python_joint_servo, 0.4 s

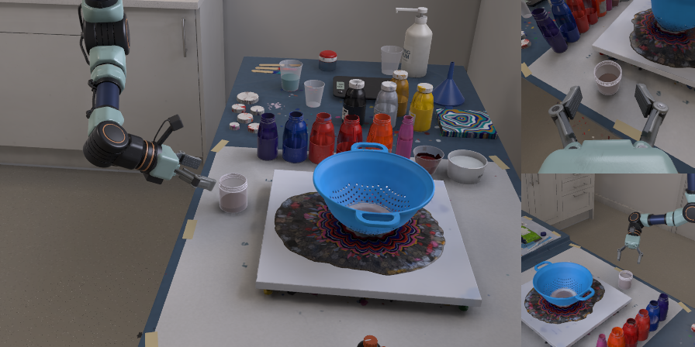R joints 36 -22 93 56 -93 66, 213 86 105, 30 81 -50, 94 -34 0, 86. Torso joints 536. Base. Camera 1102 -606 795, -61 59 -52, 69 72 1
arm.servo_j([0.621, -0.385, 1.626, 0.986, -1.623, 1.149])
arm.gripper.move(0.086)
torso.move(0.536)
base.move(0.000, 0.000, 0.000)

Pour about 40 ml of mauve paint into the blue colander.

arm.servo_j([0.667, -0.390, 1.680, 0.974, -1.695, 1.166])
